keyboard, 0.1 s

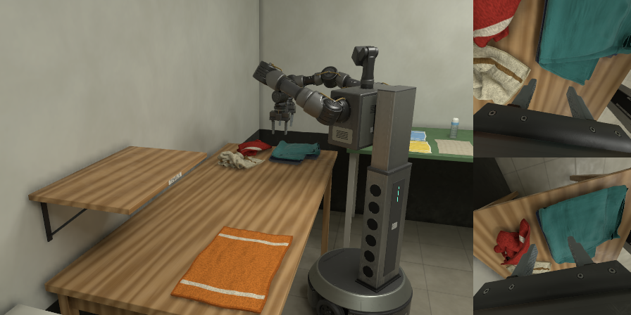R 299 594 2517, -9 97 -24, 94 0 -33, 60. L 237 584 2275, 0 100 0, 95 0 -32, 60. Base. Camera 765, -1 31 95, 100 2 0

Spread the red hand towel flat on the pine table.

B 13 0 1.4
